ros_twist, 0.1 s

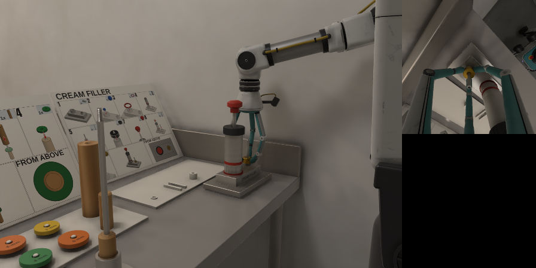R 484 -544 67, 0 0 -100, -24 97 0, 24, tips 0 -19 198, 17 9 199, -15 9 199. Base. Camera 1 391 371, 56 -80 -22, -82 -57 0

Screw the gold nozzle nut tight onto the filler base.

twist: {linear: {x: -0.004, y: 0.006, z: -0.005}, angular: {x: 0.00, y: 0.00, z: -1.99}}
gripper: {position: 0.010}
thumb: {thumb_x: 0.000, thumb_y: 0.000, thumb_z: 0.000}
index: {index_x: 0.000, index_y: 0.000, index_z: 0.000}
middle: {middle_x: 0.000, middle_y: 0.000, middle_z: 0.000}
cmd_vel: {linear: {x: 0.000, y: 0.000}, angular: {z: 0.00}}
